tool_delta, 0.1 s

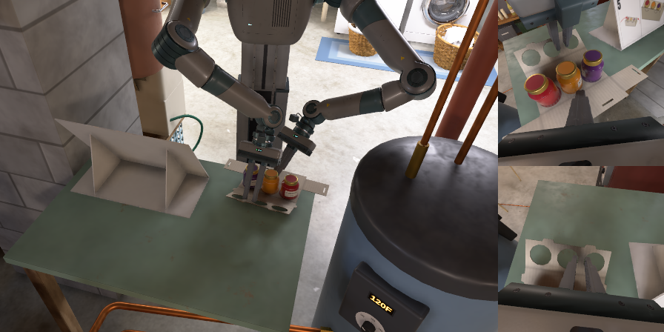R 34 891 854, -19 83 -53, -94 0 34, 19. L 121 933 1001, -52 67 -53, -72 0 70, 0. Base. Camera 951, 2 67 75, 100 -3 0

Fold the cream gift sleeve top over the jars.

R497499484500514499490 L494499504500499500501 B500500500
